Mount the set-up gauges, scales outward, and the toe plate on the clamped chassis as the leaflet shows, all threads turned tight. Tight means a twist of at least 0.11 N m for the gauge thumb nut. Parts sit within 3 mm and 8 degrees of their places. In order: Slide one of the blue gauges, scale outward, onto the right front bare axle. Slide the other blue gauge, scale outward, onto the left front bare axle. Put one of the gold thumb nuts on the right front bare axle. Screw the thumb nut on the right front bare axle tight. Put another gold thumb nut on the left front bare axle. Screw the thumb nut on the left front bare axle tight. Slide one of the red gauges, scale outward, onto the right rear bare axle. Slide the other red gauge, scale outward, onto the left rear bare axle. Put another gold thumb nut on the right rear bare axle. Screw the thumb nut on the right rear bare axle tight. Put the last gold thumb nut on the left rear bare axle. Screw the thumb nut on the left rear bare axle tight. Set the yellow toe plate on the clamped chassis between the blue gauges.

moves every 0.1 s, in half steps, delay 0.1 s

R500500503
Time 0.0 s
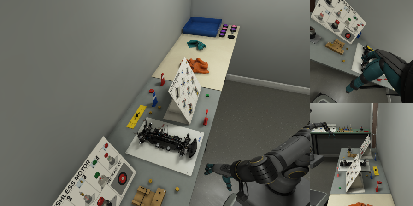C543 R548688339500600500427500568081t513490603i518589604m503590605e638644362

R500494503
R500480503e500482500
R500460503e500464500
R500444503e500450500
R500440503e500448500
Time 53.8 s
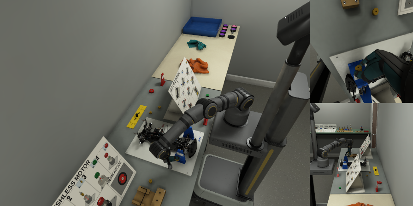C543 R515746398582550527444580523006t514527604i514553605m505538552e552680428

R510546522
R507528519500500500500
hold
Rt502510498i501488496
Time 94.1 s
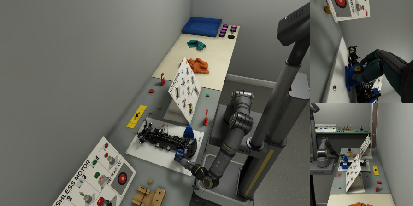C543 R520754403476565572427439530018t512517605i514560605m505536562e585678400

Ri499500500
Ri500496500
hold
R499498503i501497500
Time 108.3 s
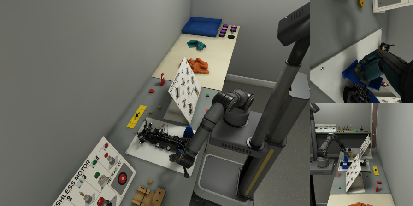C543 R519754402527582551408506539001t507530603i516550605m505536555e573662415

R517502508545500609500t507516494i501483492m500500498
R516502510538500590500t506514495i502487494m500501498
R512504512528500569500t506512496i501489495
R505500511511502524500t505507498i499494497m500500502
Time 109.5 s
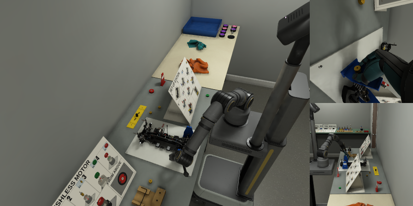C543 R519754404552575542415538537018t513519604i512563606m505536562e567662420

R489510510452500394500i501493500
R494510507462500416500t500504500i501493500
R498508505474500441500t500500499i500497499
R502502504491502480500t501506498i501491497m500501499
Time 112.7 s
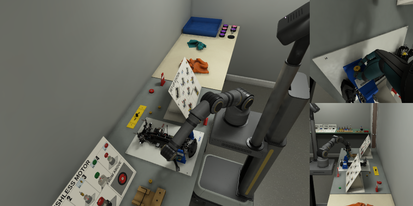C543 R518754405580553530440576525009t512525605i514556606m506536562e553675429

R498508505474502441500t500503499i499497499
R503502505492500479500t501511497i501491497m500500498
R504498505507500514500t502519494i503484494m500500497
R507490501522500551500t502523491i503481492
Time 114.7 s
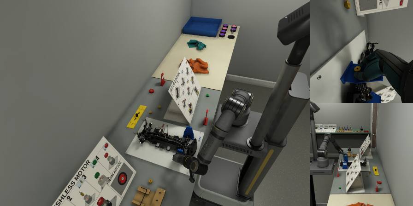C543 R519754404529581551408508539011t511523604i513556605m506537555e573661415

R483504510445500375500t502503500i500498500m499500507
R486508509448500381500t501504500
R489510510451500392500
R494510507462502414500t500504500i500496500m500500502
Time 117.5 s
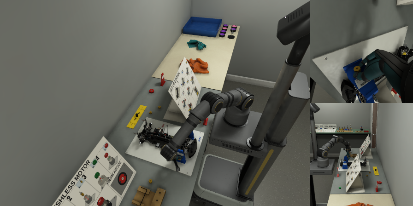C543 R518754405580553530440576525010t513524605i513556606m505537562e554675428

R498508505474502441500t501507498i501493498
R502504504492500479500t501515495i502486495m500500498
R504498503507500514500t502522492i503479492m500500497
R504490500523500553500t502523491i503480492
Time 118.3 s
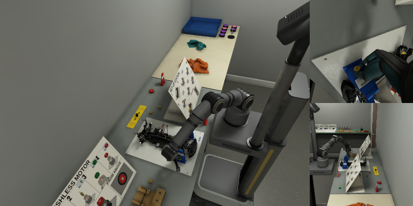C543 R518754405563568537423554533004t511527604i513552605m505537558e558668426

R516496492550498625500e614496404
R517502494547498619500t505520492m500500498
R514506496545498609500
R512508497536498591500t505519493i503482493m500500498
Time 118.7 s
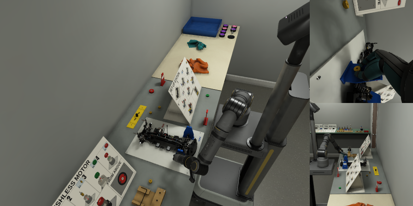C543 R519754404506580560410478539004t511528604i513552605m505537555e578664410

R507508501529498570500
R504506503518498542500m500501498
Rt505517494i503482493
Ri503483493
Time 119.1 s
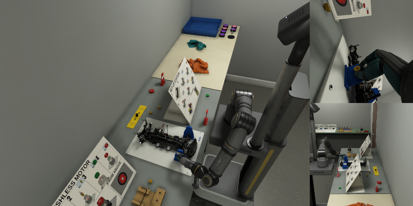C543 R520754404477566572426440531005t511528604i513552605m505537553e588677399

Rt506516494
R497502504501500502500
R497502504499500498500t504512496i502487495
R495500503493500481500t501504499i500496499
R491498504484500461500t499500500i500501500
R487494506474500435500t500499500i500501500
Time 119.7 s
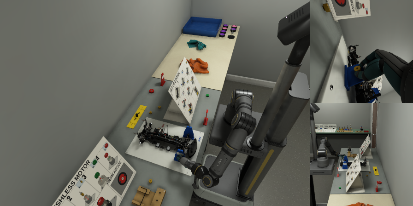C543 R520754404478567571425442531006t511528604i513553605m505538553e588677399

R486492507464500415500t500499500i500501500
R482494509457500394500t500498500i500502500
R480496509451500382500t500495500i500505500m500500502
R480500509446500377500t501493500i500504500m500499505
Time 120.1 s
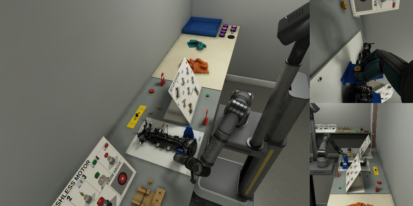C543 R519754404514581557408489539009t511525604i513555605m505538552e578663410

R483504510445500375500t502502501i500497500m500499510
R487508510447500383500m500499508
R490510507451500392500t501506500i500495500
R494510505462502414500
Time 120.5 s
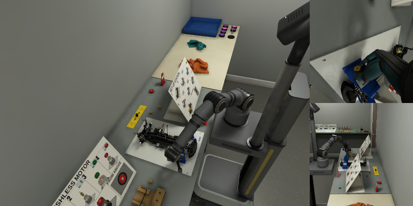C543 R518754405570562534429564530010t512523605i513555605m506536561e558669426

R496508506474502439500t501510497i501491497m500500499
R500502504491502480500t502518494i503483494m500500497
R504496503505500515500t503523491i504480491
R504490500522500551500i503481492m500500497
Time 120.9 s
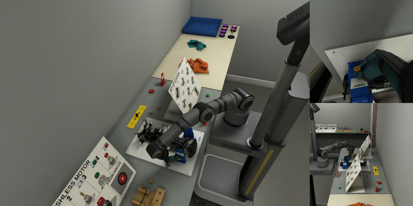C543 R518755405590535525460590517006t513526604i513552605m506536561e549689430

R507488497533500579500t502522491m500500497
R510486493542500604500i501480492
R513486494548500616500i504481492m500500497
R516492492549498623500e616448414
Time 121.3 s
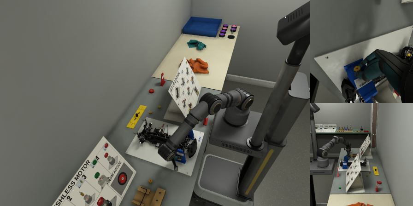C543 R518754405569564534428562531004t511527604i513551605m506536557e559668425

R518500491550498625500
R519506493549498618500t506517494i495484493m500500498
R514508498544498607500
R510510502537498588500i495484492m500501498
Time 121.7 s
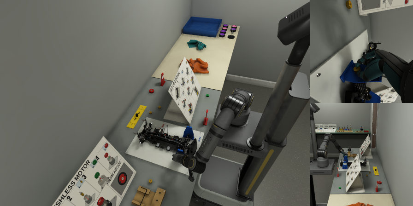C543 R519753404512581557409486539000t507534601i522548604m506536555e578664410

R506510508529498570500i497482491
R504508509519500544500t511510497i498484493m500501499
Rt511508498i499488495
Rt511505500i499491497
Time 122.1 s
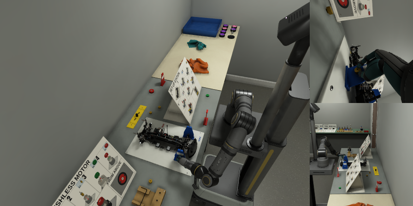C543 R519754402476566571426440530000t503534601i516549605m506538553e588678399

R502502514t511502501i499495498
Rt510500501i498497498
Rt510499502i499498499
Rt509496502i498501499m500499502
Rt509490503i498507501m500500505
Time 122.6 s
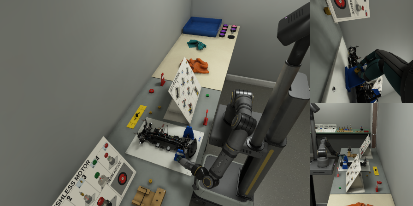C543 R519754402475565572427439530000t503532601i516549604m506537553e588678399

Rt508486503i497511501m500499508
Rt507489502i498512502m500500507
Ri497514502
Ri497515502
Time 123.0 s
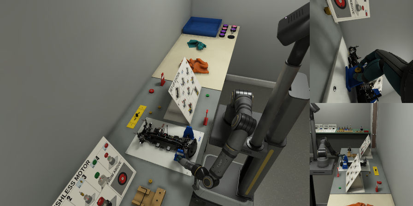C543 R520754403475565572427439530015t512519605i514557605m506537561e589678399

Rt500499500i498503500
Ri500498500
hold
hold
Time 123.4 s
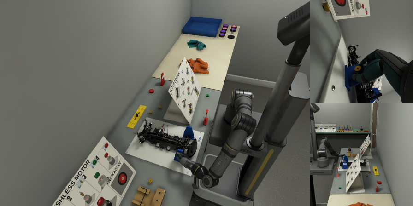C543 R520755404476565572427439530020t513517605i512563606m506537562e588678399

hold
R496496502492500484500t500502500i500498500
R495494503485500463500
R489492505475500437500
R487492506466500419500
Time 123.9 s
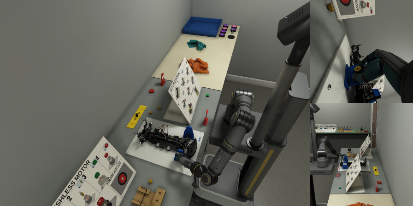C543 R520754404485571569420451533018t513519605i513560606m506537562e587675400

R486494507461500408500
R486496507458500407500t500503500i500495500
R488498508465500421500t500505500i500493500
R490500507473500438500t500505500i500493500
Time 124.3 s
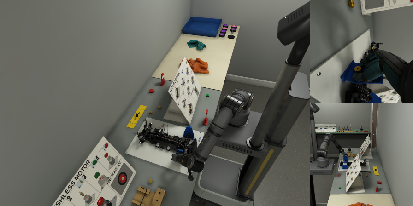C543 R519754404528581551408508539015t513520605i513558606m506537562e575662413

R495502504485500463500t500505500i501493500
Rt500504500i501493500
R501500502t500504499i501494498
Rt501513496i502486495m500500498
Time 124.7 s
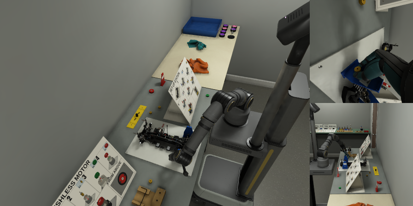C543 R518754404546578543412531537008t513524605i513552607m506537562e568662419

Rt502521492i504479490m500500497
R501498502499500503500t502522491i504477489
R501498502503500512500m500500497
R503496501509500524500
R505496497518500542500i504478490m500500497
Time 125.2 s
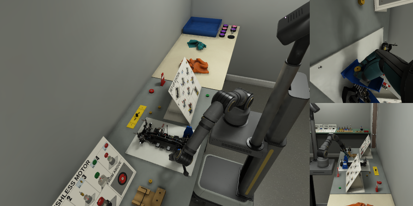C543 R518754405543579544411527537006t513525604i513551605m506537558e568661419

R507496497526500559500t503521492
R511498495532500571500
R512500497533500579500m500500498
R512502497533498579500
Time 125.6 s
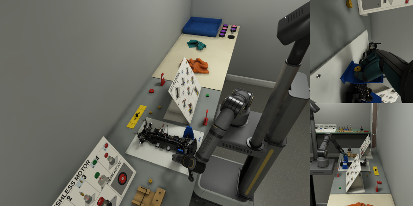C543 R519754404514581557409489539006t511526604i513551606m506537556e577663411

R511504499531498574500
R509506500524498560500t506520493m500500498
R505506502519500544500t506514495i503483493
R502508504511500528500t502504499i501494498m499500500
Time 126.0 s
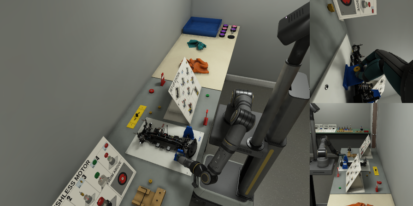C543 R520754404481569570422446533004t509528603i513551606m506537554e587673401

R500508504506500513500t501498500i500501500m500500501
Rt501497501i500501500
Rt501497501i500501500
Rt501497500i500501499
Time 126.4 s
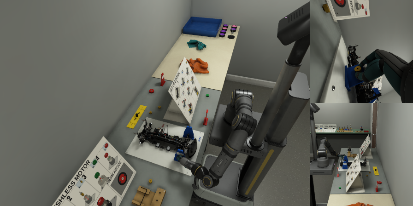C543 R520754404475565572427438530009t509525603i513554606m506537554e589679399

R500500504t501494500i500506499m500500502
Rt502494500i500507499m500498503
Rt502496501i500505500m500500505
Ri500501500m499500505
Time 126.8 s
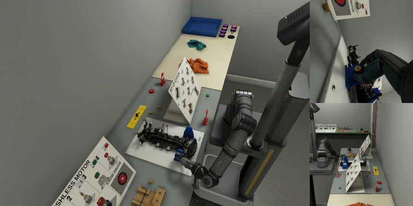C543 R520755404476565572427439530017t511519604i513561605m506536557e589679399

R499498503499500498500t501500501m499500504
R496498502495500489500m500500503
R496496502490500474500t501500500m500500502
R493494503481500456500
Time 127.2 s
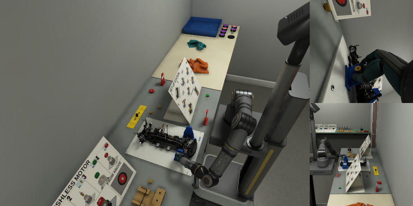C543 R520755404478567571425442531017t512519605i513560605m505536562e588678399

R491494504476500440500
R489494505471500430500
R489494505468500422500
R487496506466500423500
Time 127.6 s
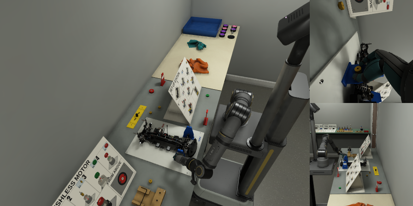C543 R519754404506579561410478537017t512519604i513560605m505536562e582667406

R488498508468500429500t500502500i500498500
R492500506474500441500t500505500i500493500
R495500504479500457500i500496500
R497500504487500473500t500504500i500496500
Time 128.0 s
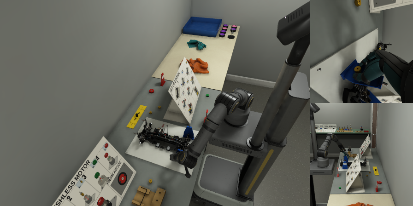C543 R519754404539580546410522537012t513522604i513557605m505536562e571661417

Rt500504500i500496500
hold
Rt500499500i500496500
Rt500504499i500496499
Rt501513496i502488496m500500498
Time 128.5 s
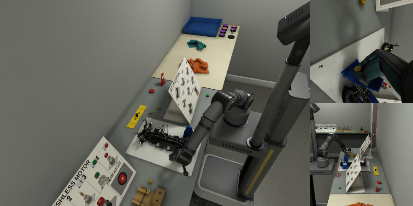C543 R519754404546578543412532536008t513524604i513553605m505536562e568661420

Rt502521492i503481492m500500497
R501498502501500502500t503522491i504480491
R501498502506500513500t503522492i504480491m500500497
R502496499510500526500
R505496497518500542500t502522492m500500497
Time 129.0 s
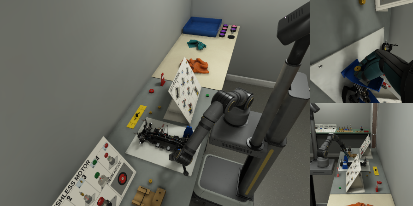C543 R519754405544578544412529537005t513526604i514551605m505537559e568661419

R507496497523500558500
R510500498530500572500
R510502498533500579500t504521492m500500498
R510504498533500579500
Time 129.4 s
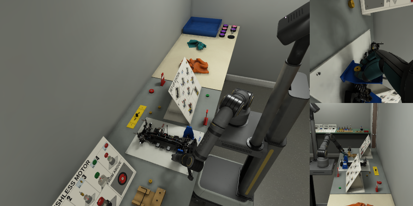C543 R519754404519582554408495539005t510527604i513552605m505537556e577662411

R509506500530500572500
R507508501526498559500t507520492m500501498
R504508505519498544500
R500508504513500527500
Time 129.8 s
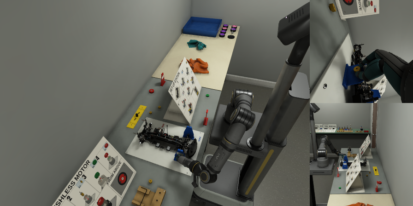C543 R520754404481569570422446533003t509529603i513551605m505537554e588676399

R498508505506500513500
Rt508516494i503481492
Rt508510497i502486495
Rt508505499i501491497m500500501
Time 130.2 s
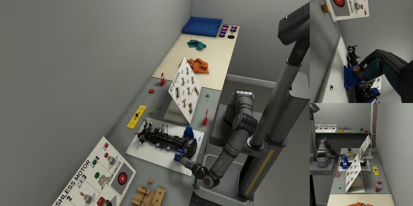C543 R520754403475564572428438530002t509530603i513551605m505538553e589679398

Rt506502500i501495499
Rt501501500i500498500
Rt500501500i500499500m500500499
Rt500500499i500500499m500500499
R497504508t501499500i500501499
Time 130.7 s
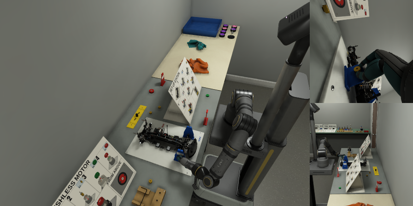C543 R520754403475564572427438530005t507528603i513554605m505538553e589679398

Rt502498500i500501499
Rt502494501i500504500m500500502
Rt504492501i500506500m500498503
Rt505492502i500504501m500499506
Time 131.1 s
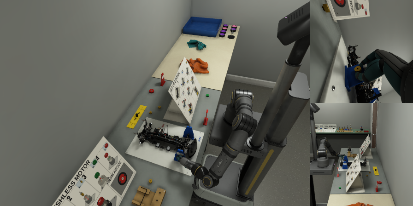C543 R520754404475564572427438530010t509524603i513557605m505537554e589679398

Rt503495501m500499506
R499500503498500496500t501499501m500500505
R497498504492500484500m500500502
R495494503486500467500m500500502
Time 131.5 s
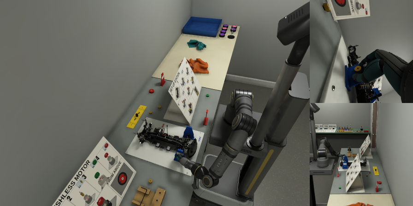C543 R520755404476565572427439530017t513518605i513560605m505536561e589679398

R491490504476500445500m500501501
R488490503469500424500m500501501
R485492505459502404500
R482494509455500391500
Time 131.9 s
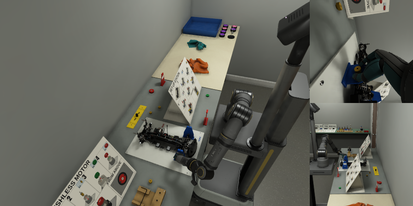C543 R519754404503579562411474537017t513519605i513560605m505537562e583668405

R482498509450500384500
R483502510449500383500t500504500i500497500
R486506509452500390500t500506500i500495500
R491510509456500402500t500506500i500495500
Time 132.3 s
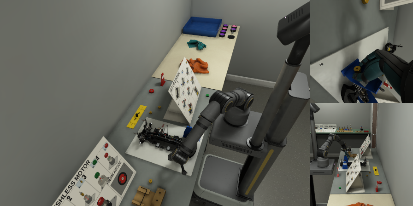C543 R518754405564568537423555533013t513522605i513557605m505537562e561666424

R494510507465500421500t500505500i500494500
R498508505475502443500t500503499i500496499
R500502504491502480500t501510497i502490497m500500499
R504498503507502514500t502519493i503483493m500500497
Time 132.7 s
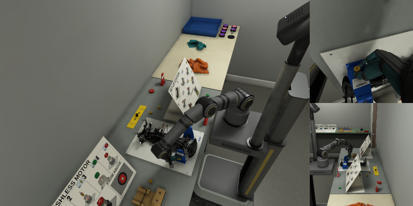C543 R518755405585545527449583521008t513525605i513553605m505537562e552679429

R506492499522500551500t502523491i503480492
R507490497533500575500m500500497
R511488495542500598500m500500497e590406447
R513490494545500609500e604434429
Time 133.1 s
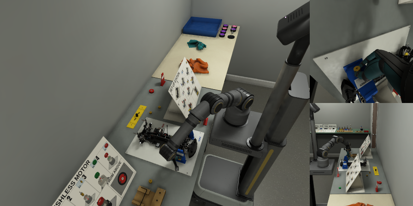C543 R518754405568565534427560532004t511528604i513551605m506537559e557669426

R516496492548498616500t506520492i504481492m500500497
R519502493548498616500t506517494i503483493
R517508494546496611500t507516495i501484493m500500498
R515512495541496600500
